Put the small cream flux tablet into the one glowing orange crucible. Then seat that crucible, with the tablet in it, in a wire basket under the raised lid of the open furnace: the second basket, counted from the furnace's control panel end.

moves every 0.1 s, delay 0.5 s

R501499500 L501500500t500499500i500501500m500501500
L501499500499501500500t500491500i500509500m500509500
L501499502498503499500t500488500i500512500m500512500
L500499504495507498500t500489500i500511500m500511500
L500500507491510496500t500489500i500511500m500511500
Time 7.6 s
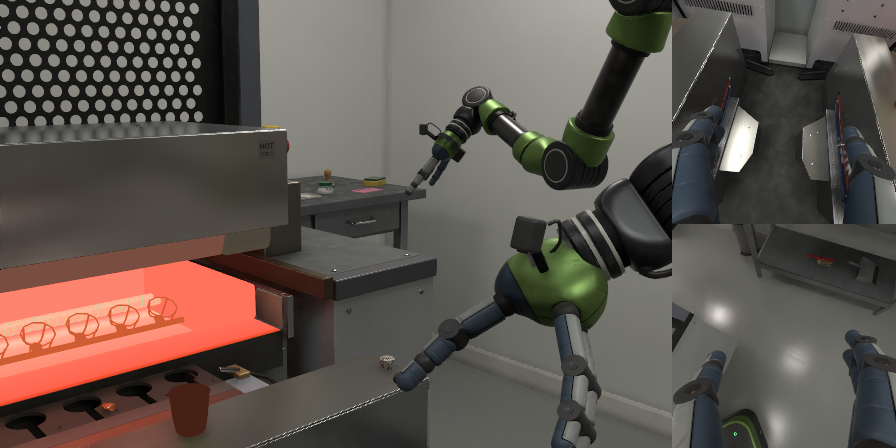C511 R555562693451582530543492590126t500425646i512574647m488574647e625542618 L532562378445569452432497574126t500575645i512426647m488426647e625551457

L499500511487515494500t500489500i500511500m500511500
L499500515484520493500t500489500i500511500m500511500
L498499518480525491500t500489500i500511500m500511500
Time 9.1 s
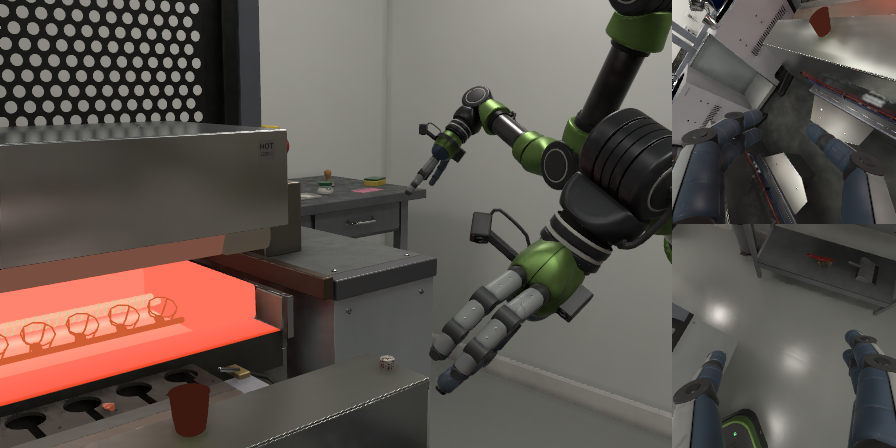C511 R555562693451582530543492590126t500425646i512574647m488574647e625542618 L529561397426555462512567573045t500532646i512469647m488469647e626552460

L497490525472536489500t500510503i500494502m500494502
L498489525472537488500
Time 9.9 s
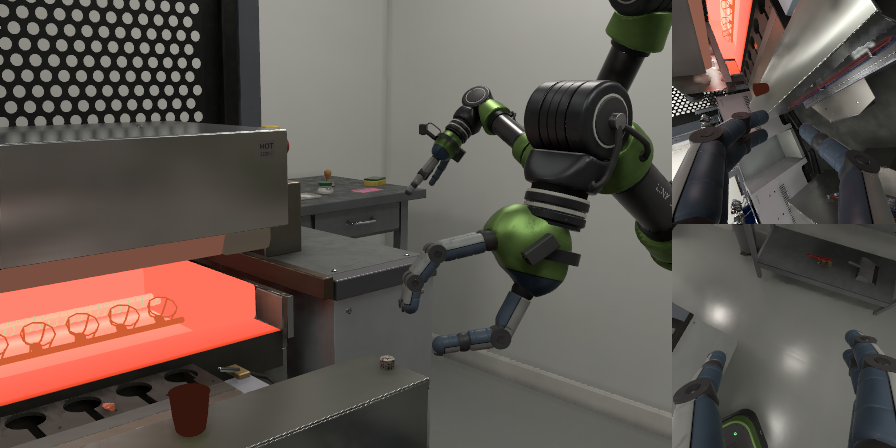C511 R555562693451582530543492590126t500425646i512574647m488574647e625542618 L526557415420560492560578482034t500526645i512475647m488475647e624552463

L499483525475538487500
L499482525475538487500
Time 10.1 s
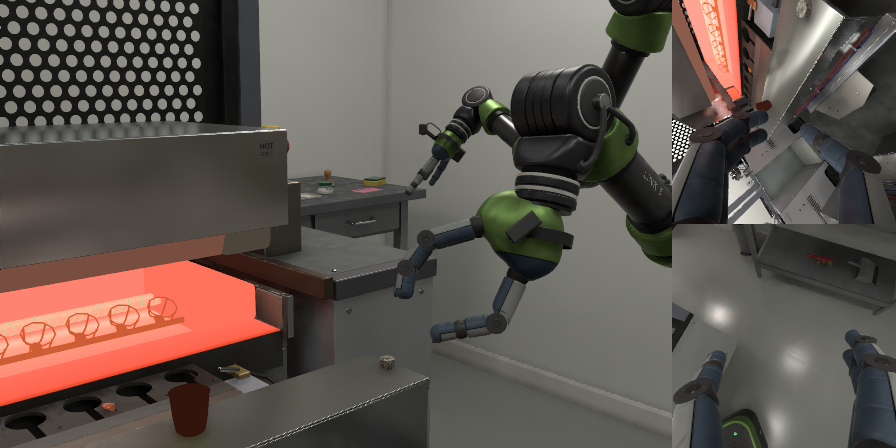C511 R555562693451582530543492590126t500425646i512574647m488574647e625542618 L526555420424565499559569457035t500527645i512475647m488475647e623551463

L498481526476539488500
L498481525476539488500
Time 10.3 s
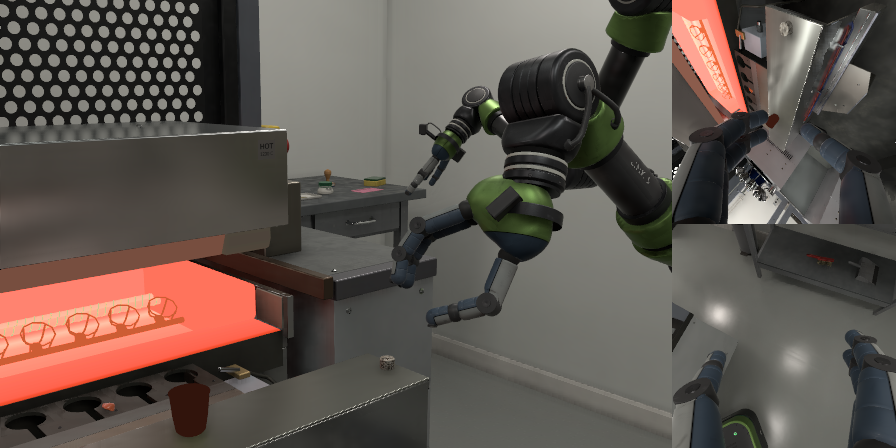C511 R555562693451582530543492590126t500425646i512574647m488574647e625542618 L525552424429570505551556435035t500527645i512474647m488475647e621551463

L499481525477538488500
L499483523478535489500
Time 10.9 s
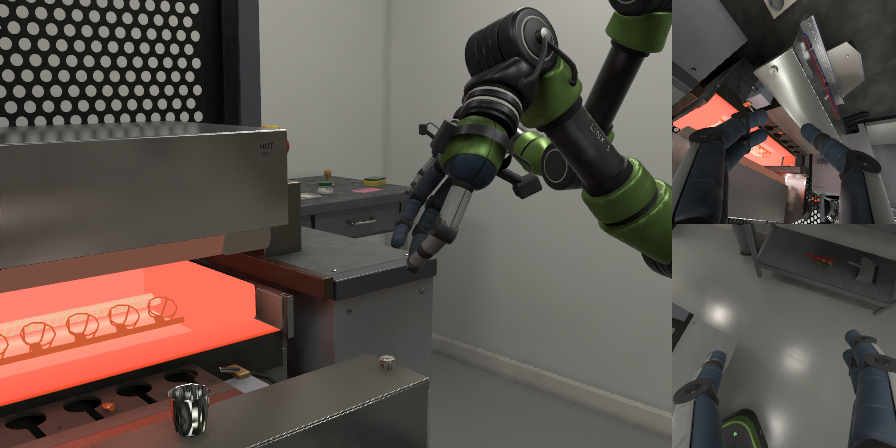C511 R555562693451582530543492590126t500425646i512574647m488574647e625542618 L525544438454588510499511401035t500527645i512474647m488474647e613550464

L501494506493512497500
L501496503496507498500
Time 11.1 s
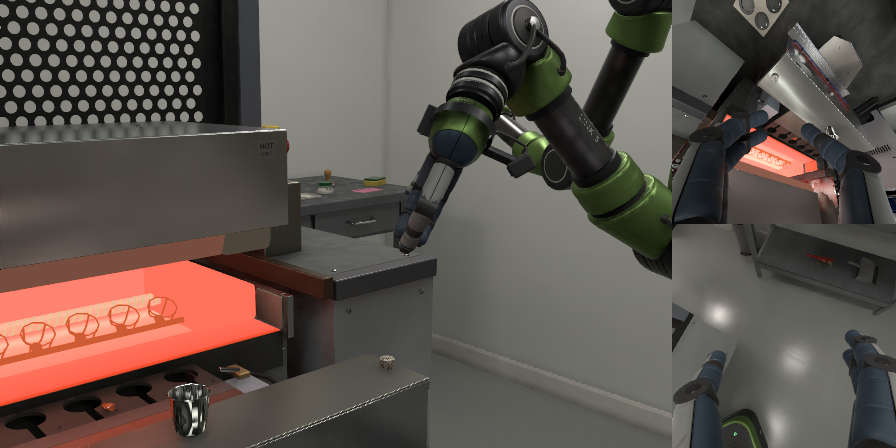C511 R555562693451582530543492590126t500425646i512574647m488574647e625542618 L524541442462592507478498402035t500527645i512474647m488474647e611549466

L501498501
hold
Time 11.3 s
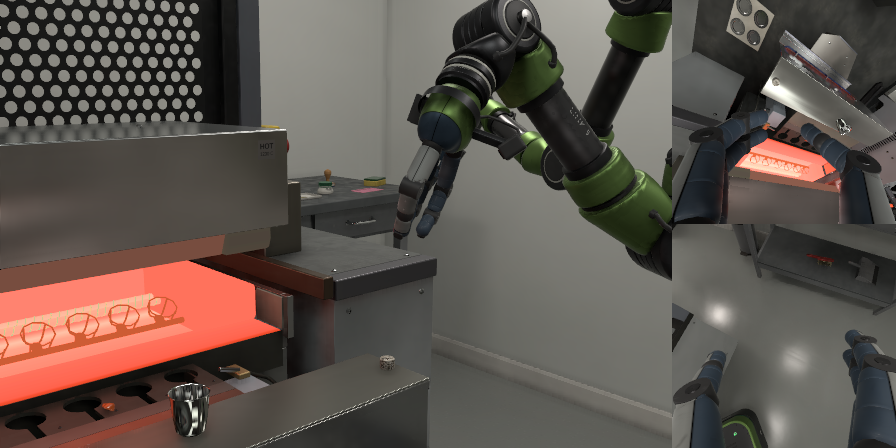C511 R555562693451582530543492590126t500425646i512574647m488574647e625542618 L524539445468595502461489408035t500527645i512474647m488474647e609549467

hold
hold
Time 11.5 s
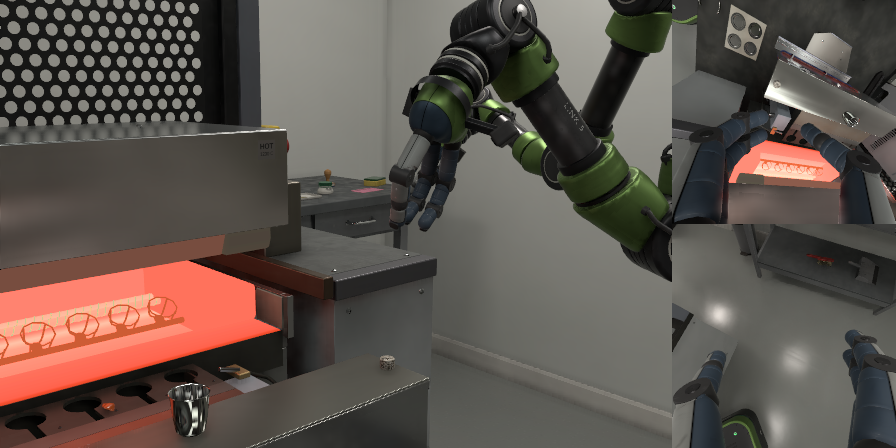C511 R555562693451582530543492590126t500425646i512574647m488574647e625542618 L524537447472596499450485414035t500527645i512474647m488474647e608549467

hold
L502500498
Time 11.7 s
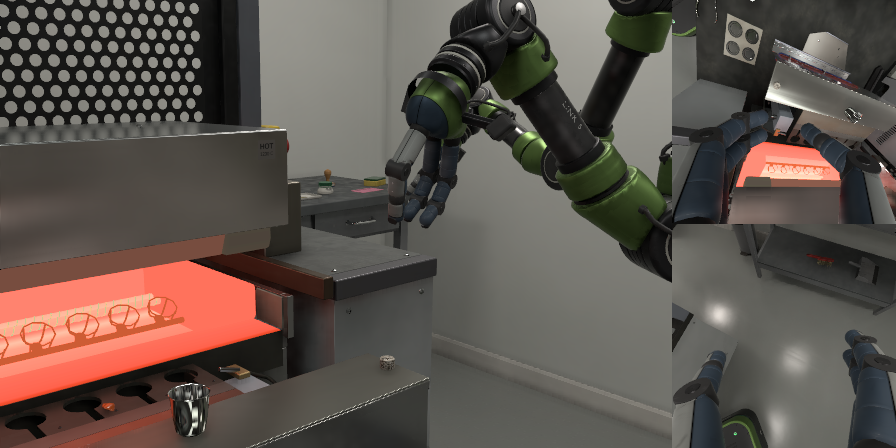C511 R555562693451582530543492590126t500425646i512574647m488574647e625542618 L524536448473596497446483418035t500527645i512474647m488474647e608548468

hold
hold
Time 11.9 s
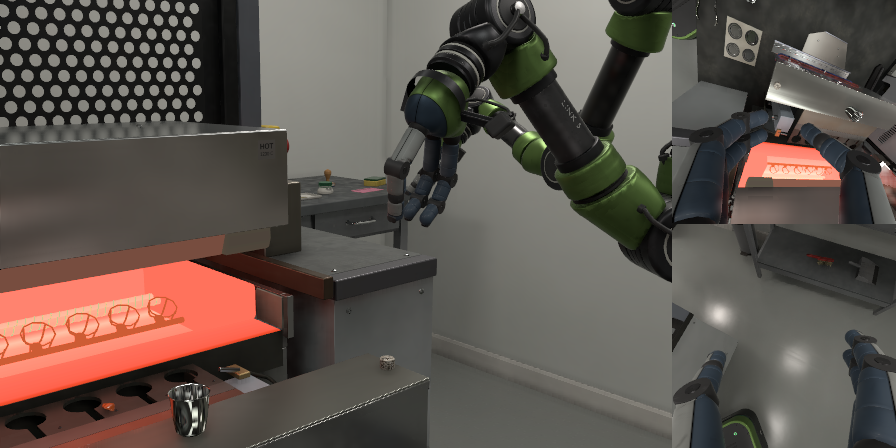C511 R555562693451582530543492590126t500425646i512574647m488574647e625542618 L524536448474596497445483418035t500527645i512474647m488474647e608548468

hold
R501500499
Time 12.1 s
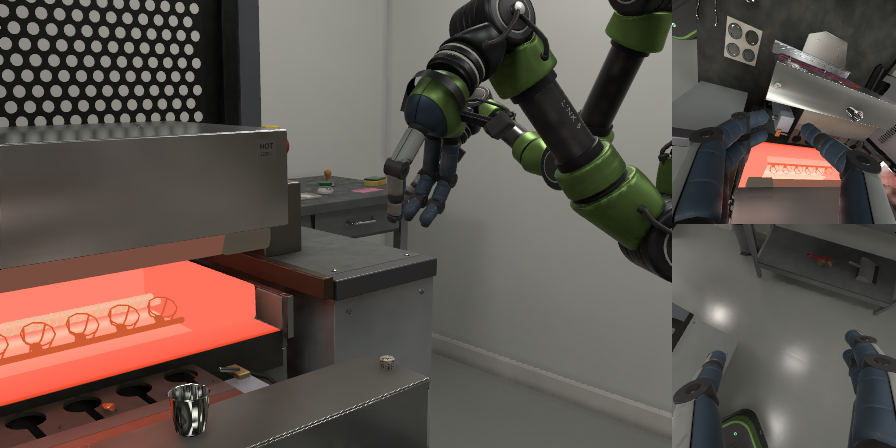C511 R555562693451582530543492590126t500425646i512574647m488574647e625542618 L524536449474596497445483418035t500527645i512474647m488474647e608548468

R501504499e500505500 L501504499e500504500
R501511499e500512500 L501511499e500512500
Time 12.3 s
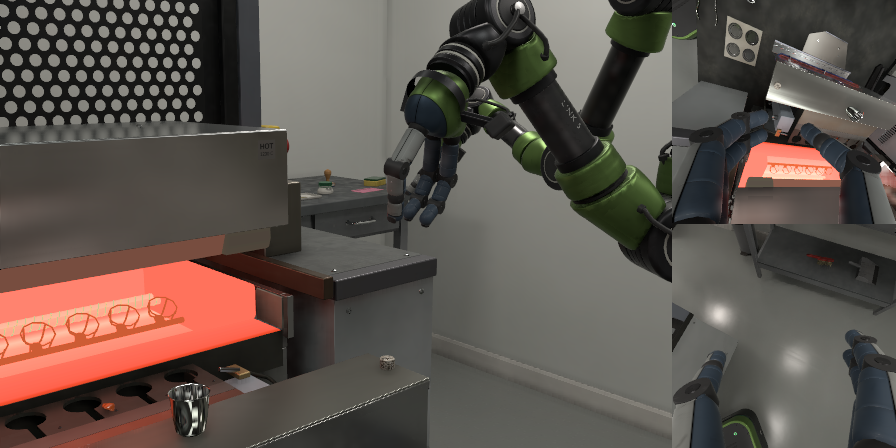C511 R555562693451582530543492590126t500425646i512574647m488574647e625542618 L524536449474596497445483418035t500527645i512474647m488474647e608548468

R501519499e500520500 L501520499e500520500
R501527499e500525499 L501528499e503525500
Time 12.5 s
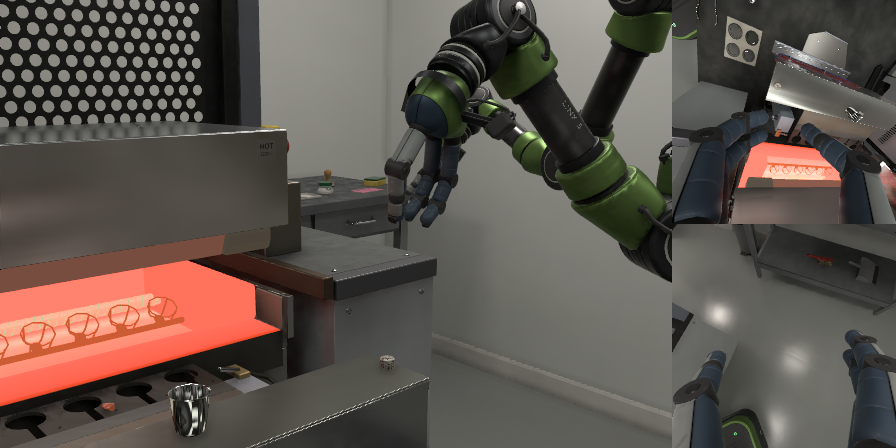C511 R555562693451582530543492590126t500425646i512574647m488574647e625542618 L524536448474596497445483418035t500527645i512474647m488474647e608548468

R501530499e500527499 L501531499e504527500
R501528499e500527499 L501529499e502527500
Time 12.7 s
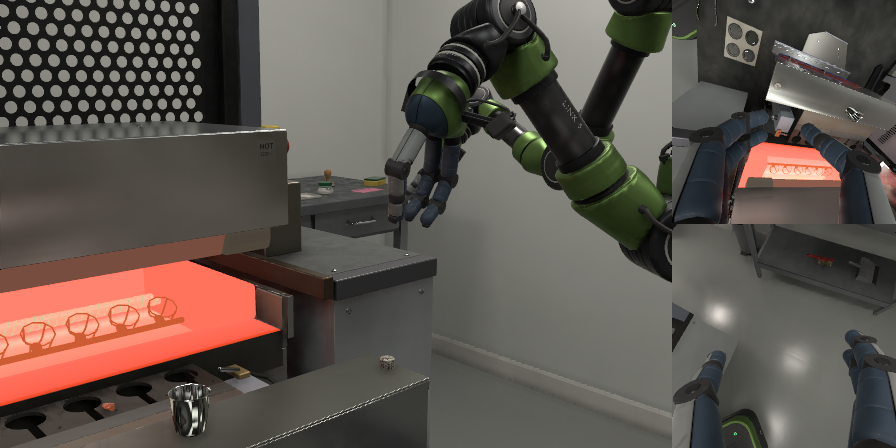C511 R555562693451582530543492590126t500425646i512574647m488574647e625542618 L524536448474596497445483418035t500527645i512474647m488474647e608548468

R501526499e500527500 L502527499e501527500
R501526499e500527500 L501527499e500527500
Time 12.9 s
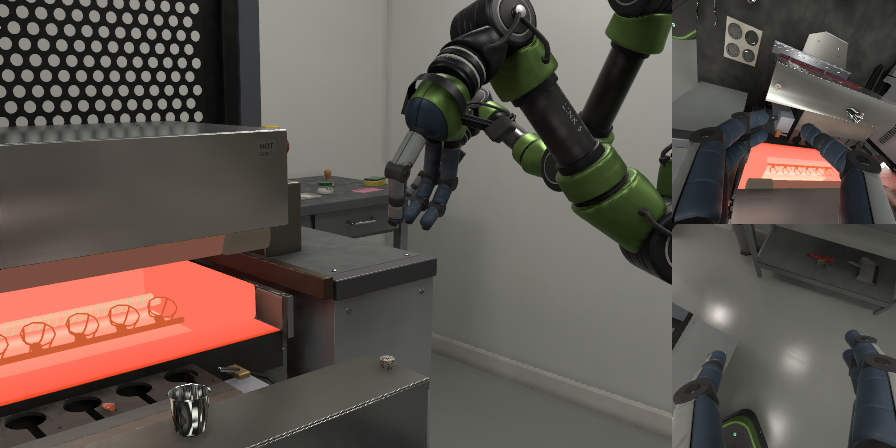C511 R555564693451582530543492590126t500425646i512574647m488574647e625544618 L524538448474596497445483418035t500527645i512474647m488474647e608550468

R501526499e500527500 L501527499e500527500
R501526499e500527500 L501526499e499526500
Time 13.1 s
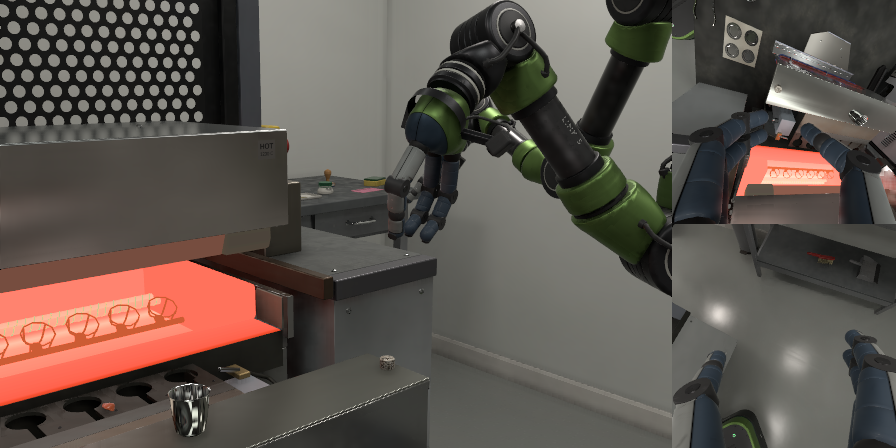C511 R555568693451582530543492590126t500425646i512574647m488574647e625548618 L524542448474596497445483418035t500527645i512474647m488474647e608554468

R501525499e500526500 L501525499e499526500
R501522499e499526501 L501522498e497525500
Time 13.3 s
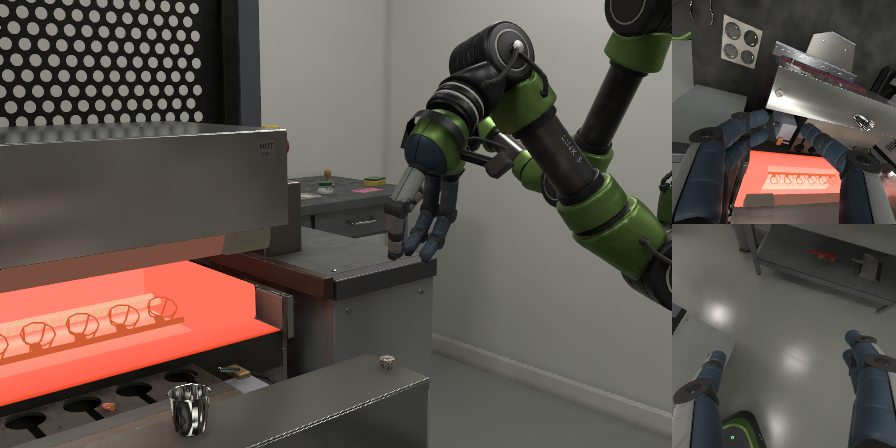C511 R555574693451582530542492590126t500425646i512574647m488574647e625552618 L524548448474596497445483418035t500527645i512474647m488474647e609559468

R501516499e499523502 L501517498e494523499
R501508499
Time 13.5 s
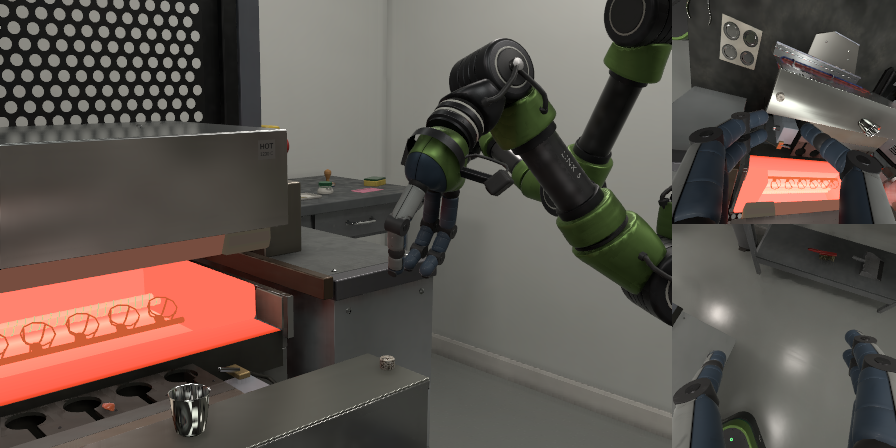C511 R555578693451582530543492590126t500425646i512574647m488574647e625557618 L525552448474596497445483418035t500527645i512474647m488474647e609563468

hold
hold
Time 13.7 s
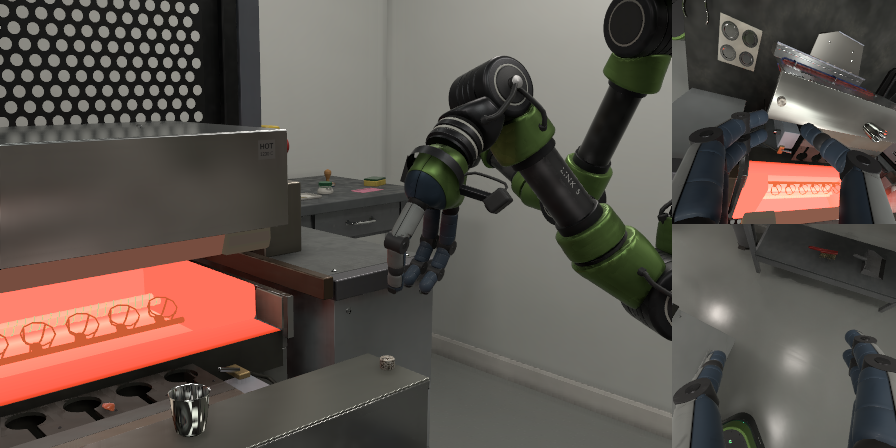C511 R555583693451582530543492590126t500425646i512574647m488574647e625562618 L524557448474596497445483418035t500527645i512474647m488474647e609568468

hold
L500503499500500498500
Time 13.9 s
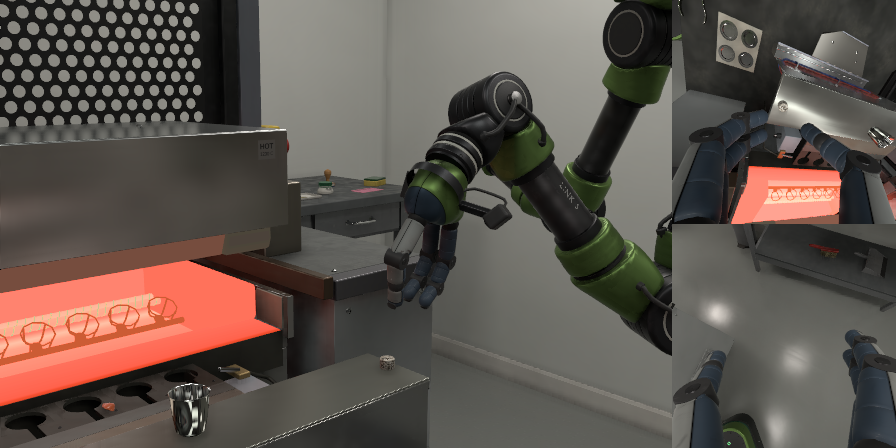C511 R555588693451582530543492590126t500425646i512574647m488574647e625566618 L524561448474596497445483418035t500527645i512474647m488474647e609572468

L498507499501500496500
L494513499502500493500
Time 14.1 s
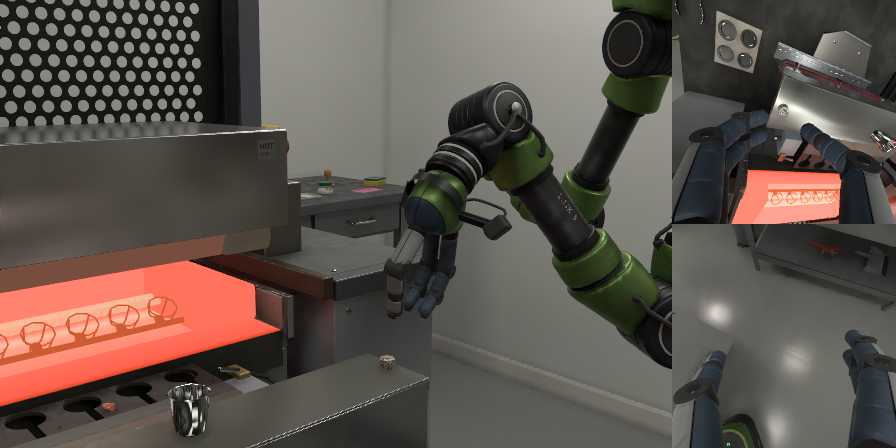C511 R555590693451582530543492590126t500425646i512574647m488574647e625570618 L524563448474596497445483418035t500527645i512474647m488474647e608576468

L491518499502499490500
L489522499503499487500
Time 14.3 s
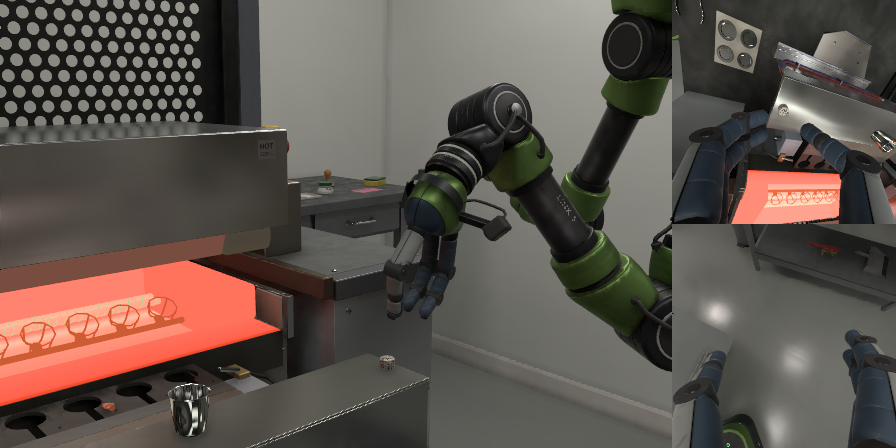C511 R555590693451582530543492590126t500425646i512574647m488574647e625570618 L524563448474596497445483418035t500527645i512474647m488474647e608576468

L489525499503499486500
L490523498503499488500
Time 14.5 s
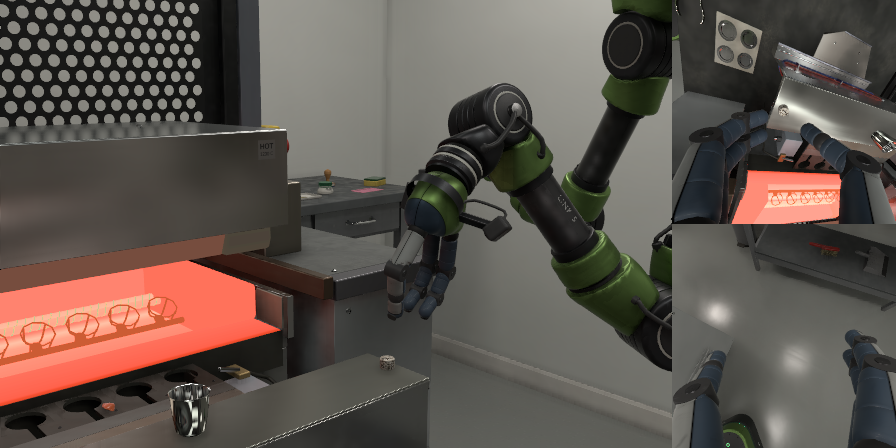C511 R555590693451582530543492590126t500425646i512574647m488574647e625570618 L524564448474597497445483418035t500527645i512474647m488474647e608576468

L494521498502499492500
L497516499501499496500
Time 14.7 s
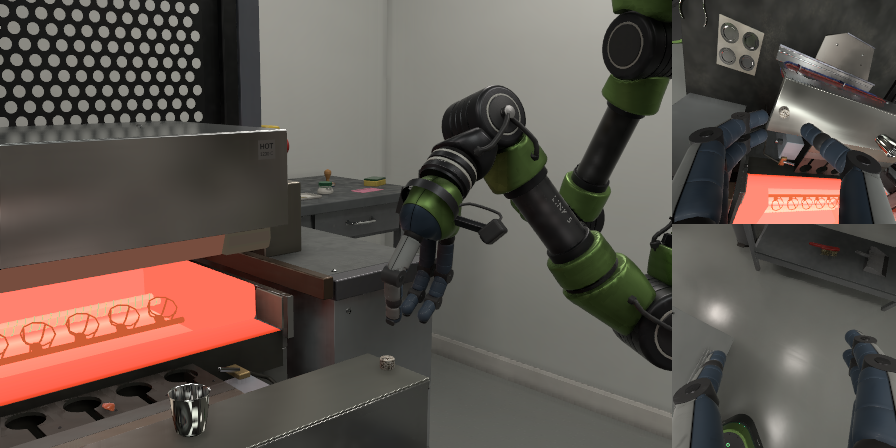C511 R555590693451582530543492590126t500425646i512574647m488574647e625570618 L524566448478597498444486418035t500527645i512474647m488474647e606575468

L500512499
L501508499
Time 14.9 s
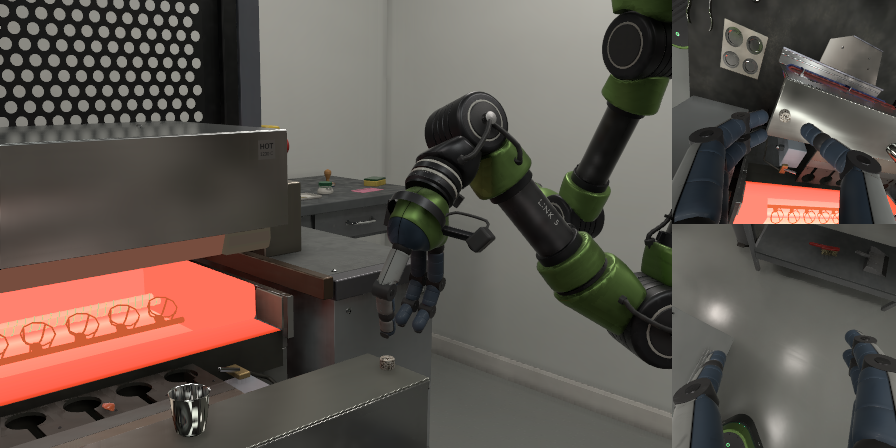C511 R555590693451582530543492590126t500425646i512574647m488574647e625570618 L522569448485599499444491418035t500527645i512474647m488474647e603574467

L501505499
hold
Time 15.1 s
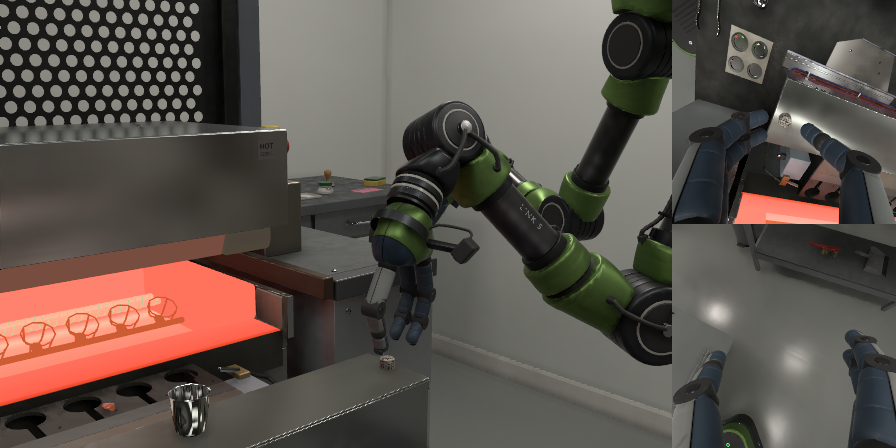C511 R555590693451582530543492590126t500425646i512574647m488574647e625570618 L520574448493600501444497417035t500527645i512474647m488474647e600573467

hold
Lt500496500i500505500m500505500
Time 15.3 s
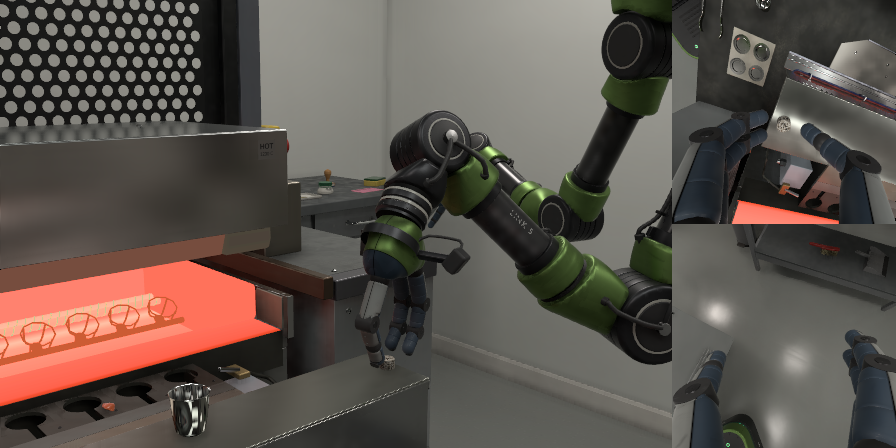C511 R555590693451582530543492590126t500425646i512574647m488574647e625570618 L519577448496600502445500417035t500527645i512474647m488474647e600573467

hold
Lt500496500i500505500m500505500
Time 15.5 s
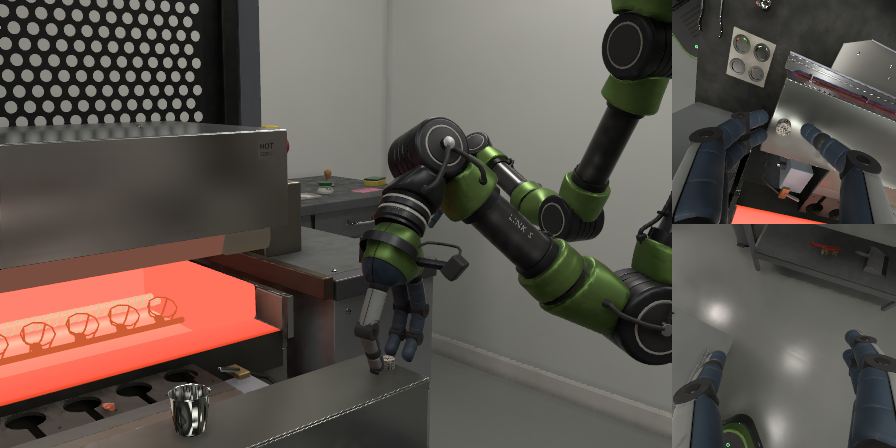C511 R555590693451582530543492590126t500425646i512574647m488574647e625570618 L519578448497600502445500417035t500527645i512474647m488474647e601573467

L501501499t500496500i500505500m500505500
Lt500496500i500505500m500505500
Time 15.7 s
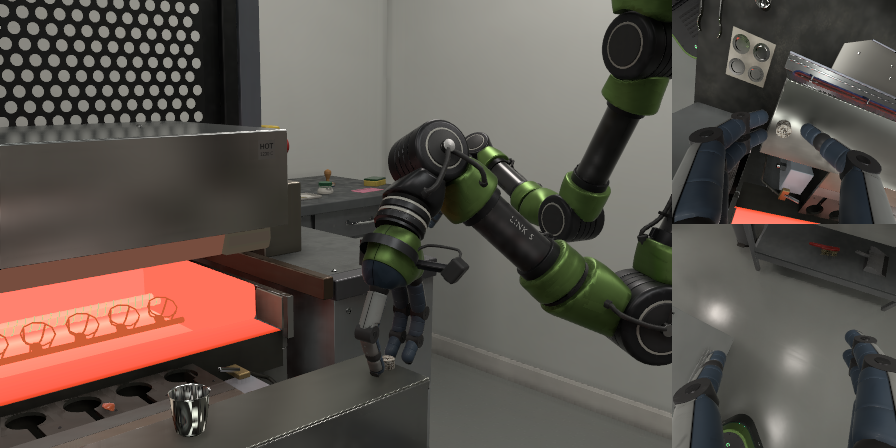C511 R555590693451582530543492590126t500425646i512574647m488574647e625570618 L519579448497600502445500417035t500527645i512474647m488474647e601573467

Lt500496500i500505500m500505500
Lt500496501i500505500m500506500
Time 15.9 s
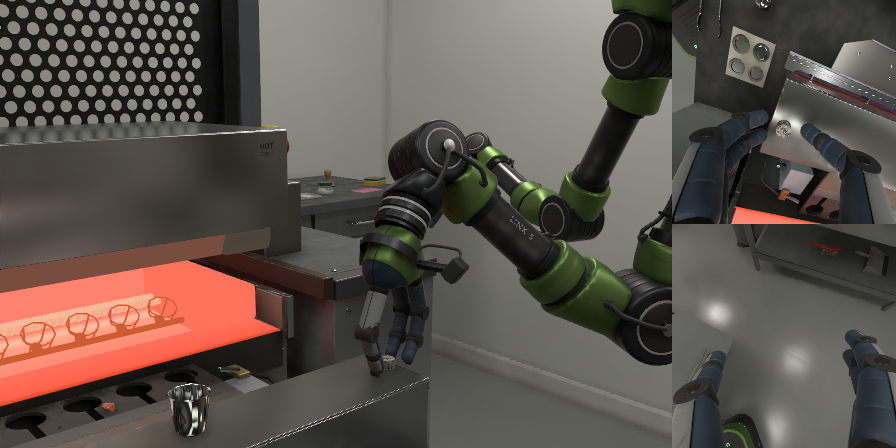C511 R555590693451582530543492590126t500425646i512574647m488574647e625570618 L519579448497600502445500417034t500527645i512475647m488475647e601573467

Lt500496501i500505500m500506500
Lt500496500i500505500m500506500
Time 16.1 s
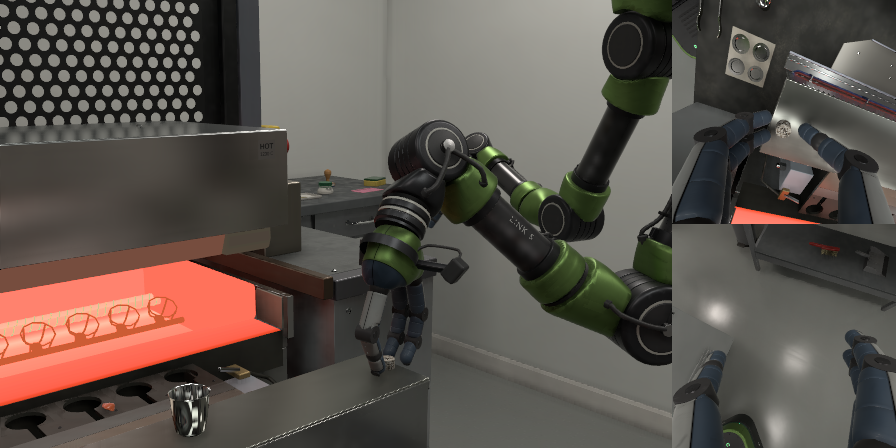C511 R555590693451582530543492590126t500425646i512574647m488574647e625570618 L519579448496600502445500417028t500524645i512479647m488479647e601573467

Lt500494500i500501500m500506500
Lt500494500i500501499m500506500
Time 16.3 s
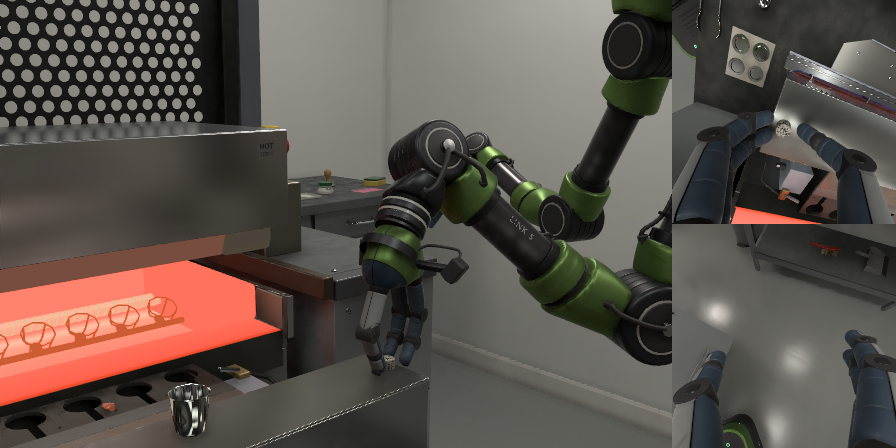C511 R555590693451582530543492590126t500425646i512574647m488574647e625570618 L519579448496600502445500417024t500522645i512481647m488480647e601573467

Lt500499500i500503499m500501500
Lt500497498i500507498m500503498
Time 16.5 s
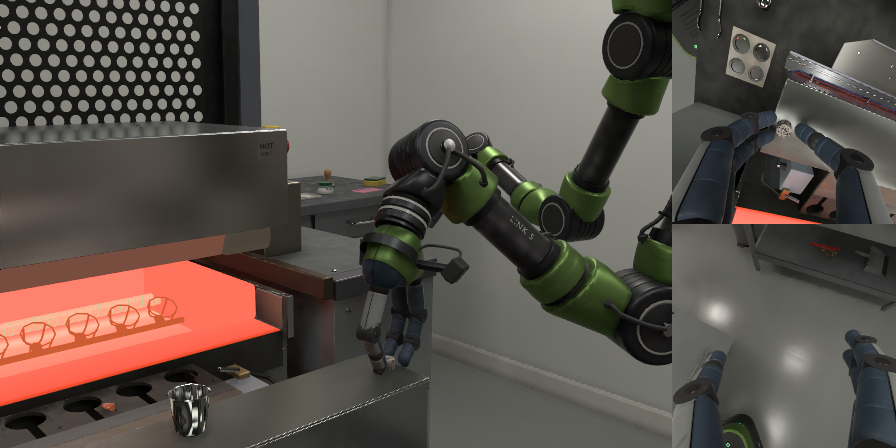C511 R555590693451582530543492590126t500425646i512574647m488574647e625570618 L519579448496600502445500417019t500520645i512484647m488484647e601573467

Lt500494497i500509497m500506497
Lt500491496i500510496m500508496
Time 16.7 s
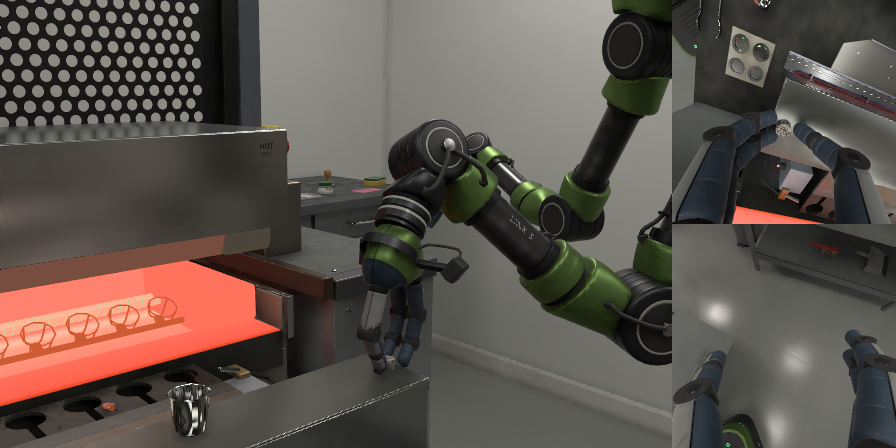C511 R555590693451582530543492590126t500425646i512574647m488574647e625570618 L519579448496600502445500417016t500518646i512484648m488487647e601573467

L500499499m500507497
L500495498t500493498i500509497
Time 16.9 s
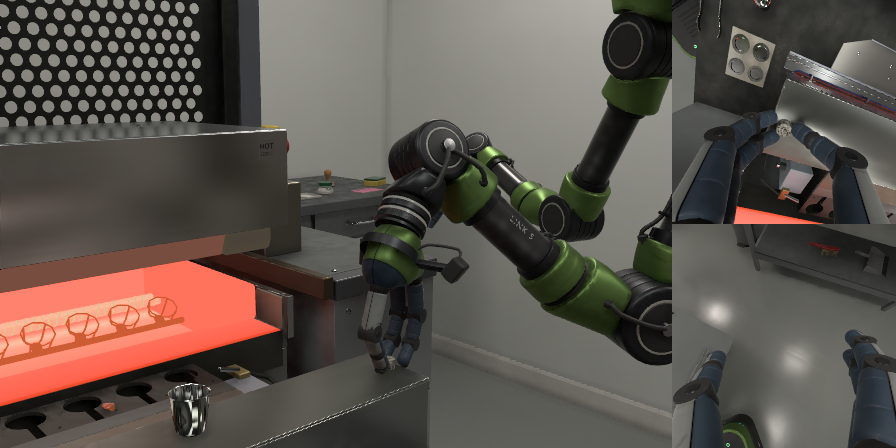C511 R555590693451582530543492590126t500425646i512574647m488574647e625570618 L519579448496600502445499417013t500516646i512484648m488489648e601573467

L498488496t500494498
L495479494501500501500t500495498m500508497
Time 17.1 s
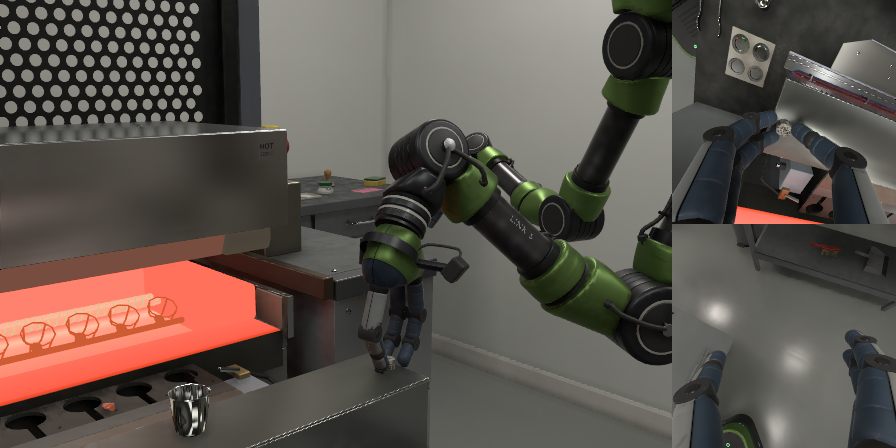C511 R555590693451582530543492590126t500425646i512574647m488574647e625570618 L519579448496600502445500417013t500516646i512484647m488489647e601573467

L491470491502500503500t500497499i500501500m500507498
L486462487503500504500
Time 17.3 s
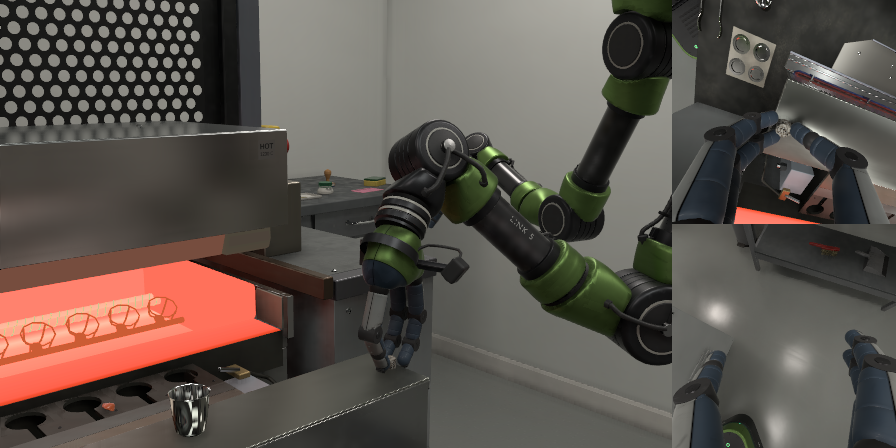C511 R555590693451582530543492590126t500425646i512574647m488574647e625570618 L519579448497600502445500417011t500515645i512485647m488489647e601573467

L479459481504500506500
L471461475504500506500
